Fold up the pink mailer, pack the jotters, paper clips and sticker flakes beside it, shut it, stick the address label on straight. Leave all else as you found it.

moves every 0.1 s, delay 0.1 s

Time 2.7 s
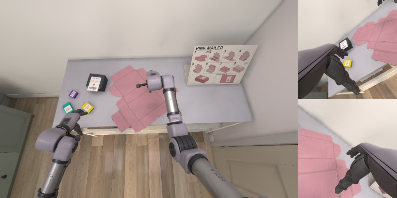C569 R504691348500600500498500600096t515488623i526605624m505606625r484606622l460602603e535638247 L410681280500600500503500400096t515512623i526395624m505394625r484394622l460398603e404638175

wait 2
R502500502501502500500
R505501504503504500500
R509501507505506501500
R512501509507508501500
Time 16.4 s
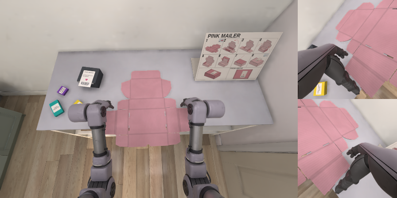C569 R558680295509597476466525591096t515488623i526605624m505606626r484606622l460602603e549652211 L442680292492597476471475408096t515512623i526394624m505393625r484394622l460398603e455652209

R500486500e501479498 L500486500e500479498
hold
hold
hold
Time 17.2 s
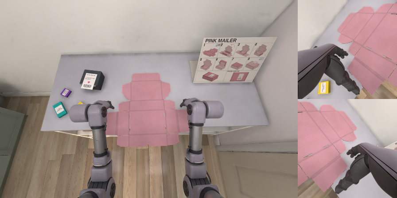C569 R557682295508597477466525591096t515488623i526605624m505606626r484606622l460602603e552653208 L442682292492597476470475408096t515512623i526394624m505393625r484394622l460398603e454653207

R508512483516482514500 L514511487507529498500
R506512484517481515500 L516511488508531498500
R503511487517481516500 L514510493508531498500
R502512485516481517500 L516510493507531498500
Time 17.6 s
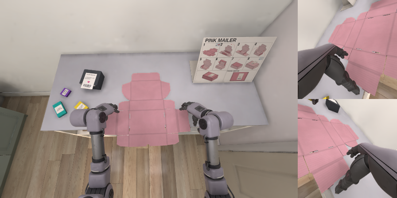C569 R559686290493600500441496580096t515488623i526605624m505606626r484606622l460602603e580650191 L447686288487599491434484426096t515512623i526394624m505393625r484394622l460398603e453653201

R499512475515483518500 L520512495507531498500
R495512464513485519500 L525514498508531497500
R492511454511486520500 L531518501508531496500
R490510450508487519500 L535520503507530496500
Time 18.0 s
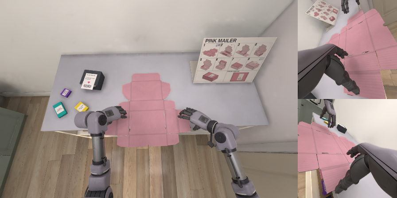C569 R557691279467593514428465561096t515488623i526605624m505606626r484606622l460602603e603637179 L456691287490599507408493461096t515512623i526394624m505393625r484394622l460398603e455653201

R488510449507487519500 L534518505506526496500
R485510450507488518500 L527514504505520497500
R480511452507489517500 L514513503503512499500
R474514454505491515500 L505513500
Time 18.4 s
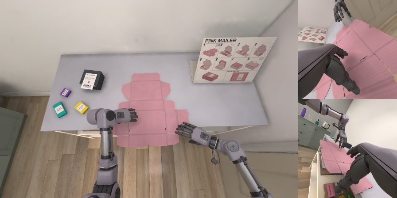C569 R550695258443580516431442543096t515488623i526605624m505606626r484606622l460602603e608631173 L470698289499599517400500494096t515512623i526394624m505393625r484394622l460398603e461652205

R468518459503494511500 L499513500
R464520463501496508500 L499513500
R463521466500497506500 L499514500
R463521467500497506500 L500513500
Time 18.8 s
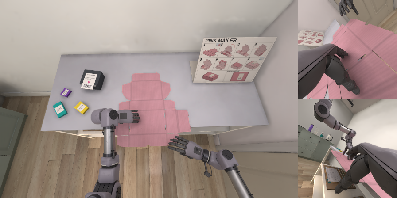C569 R537702242430570515437430535096t515488623i526605624m505606626r484606622l460602603e592637165 L470703289499598517400500496096t515512623i526394624m505393625r484394622l460398603e460652205

R463521467500498505500 L499513498
R464521469500498505500 Lm500502502
R464525477500498504500 Li500502501m500502502
R464530487
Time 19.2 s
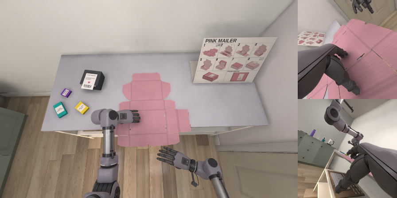C569 R521711229425564513442425533096t515488623i526605624m505606626r484606622l460602603e575641163 L470704289501598518400502496096t515513623i526393624m505392624r484394622l460398603e460653205

R467532497500499501500 Li500503501m500502502
R473530503 Lm500503502
R486517504
R495507502
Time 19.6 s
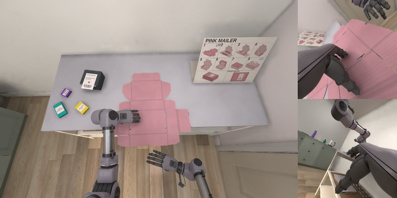C569 R508723228423563513443424532096t515488623i526605624m505606626r484606622l460602603e564647171 L470704289502598518400502496096t515513623i526394624m505393625r484394622l460398603e460653205

Lt501498501
Lm500502503
hold
Lt501497501
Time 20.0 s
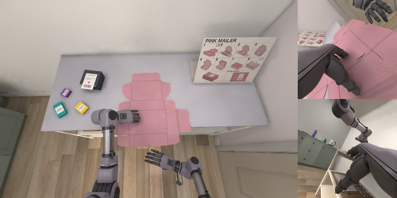C569 R507724228424563513443424532096t515488623i526605624m505606626r484606622l460602603e563647171 L470704289502598518400503497096t515513623i526395624m505393625r484394622l460398603e459653205

R502499498 Lm500503502
R503499498
hold
Lt501496501
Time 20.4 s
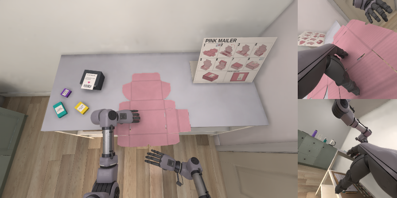C569 R508724228424563513443425532096t515488623i526605624m505606626r484606622l460602603e564647171 L470704289502598518400503497096t515514623i526395625m505393625r484394622l460398603e459653205

hold
hold
hold
Lt502495502i500501500
hold
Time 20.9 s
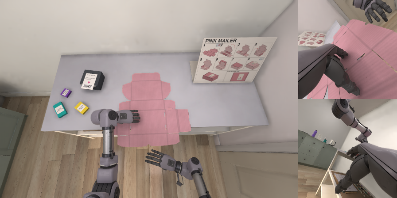C569 R508724228424563513443425532096t515488623i526605624m505606626r484606622l460602603e564647171 L470704289502598518400503497096t515514622i526395625m505393625r484394622l460398603e459653205

Lt502494502m500503501
R499499503
R494498513
R488494522
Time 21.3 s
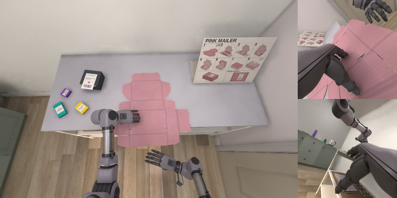C569 R507723229424563513443425532096t515488623i526605624m505606626r484606622l460602603e563647172 L470704289502598518400502497096t515514623i526395625m505393625r484394622l460398603e459653205

R486486522 Li500500499m500503502
R488479515 Lt502493502
R490474509
R490471509
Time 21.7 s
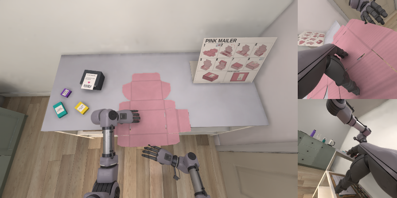C569 R502718236424563512443425532096t515488623i526605624m505606626r484606622l460601603e559648172 L470704289502598518400502497096t515513623i526395625m505393625r484394622l460398603e460653205

R489471513
R490474519500499501500 Lt502492502i500499499
R490478525500499504500l499504498
R492484530501500504500 Lt502491502i500498499
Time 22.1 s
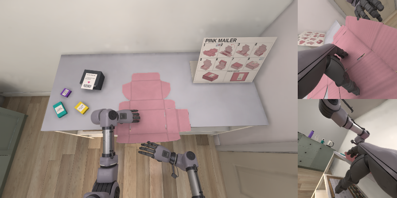C569 R498707242423563512443424533096t515488623i526605624m505606626r484606622l461597606e554646170 L470704290501598518400502496096t515513623i526395624m505393625r484394622l460398603e460653205

R494491533501500501500l498507496 Lm500504502
R497498534501500497500l498508495 Lt502492502i500497498
R499506533500500496500l498508495 Lt501493501
R500510527 Lt501495501i500497498m500505502
